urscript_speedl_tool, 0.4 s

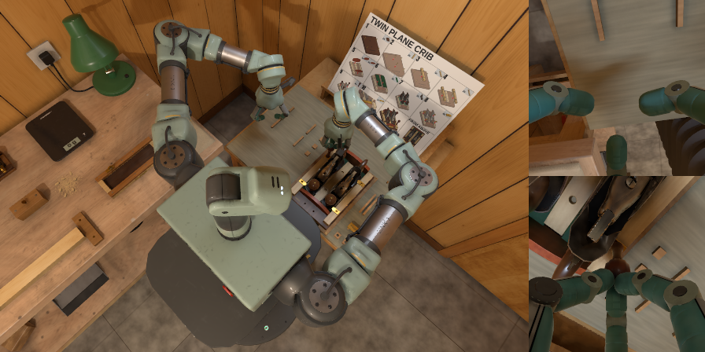R 232 1015 544, 0 100 0, -83 0 56, 2, tips 0 -12 145, 5 4 143, -8 4 145. L 16 1003 655, 0 100 0, 91 0 -41, 40, tips 0 28 133, 24 -14 132, -24 -14 133. Base. Camera 1153, 0 92 39, 100 0 0

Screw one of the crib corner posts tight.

speedl(in_tool([-0.002, 0.001, 0.000, 0.01, 0.00, -1.97]), a=5) # right
rq_move(234) # right
set_thumb([0.000, -0.004, 0.002]) # right
set_index([0.024, 0.012, 0.012]) # right
set_middle([-0.018, 0.007, 0.008]) # right
speedl(in_tool([0.000, 0.000, 0.000, 0.00, 0.00, 0.00]), a=5) # left
rq_move(183) # left
set_thumb([0.000, 0.000, 0.000]) # left
set_index([0.000, 0.000, 0.000]) # left
set_middle([0.000, 0.000, 0.000]) # left
set_base([0.000, 0.000, 0.000])
